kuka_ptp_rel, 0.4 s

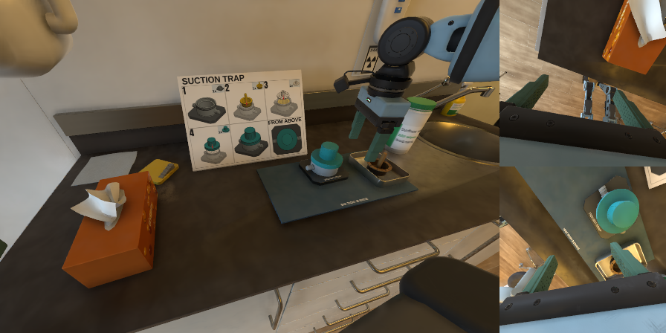R joints 9 123 22 101 120 -84 138, 451 -438 1068, 0 -1 -100, 89 -45 1, 90. L joints 143 54 -86 114 -66 105 -116, 418 253 1102, 0 0 -100, 0 -100 0, 110. Torso joints 392. Base. Camera 199 -34 1308, 72 -31 -62, -40 -92 0

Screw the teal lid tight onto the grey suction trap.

END
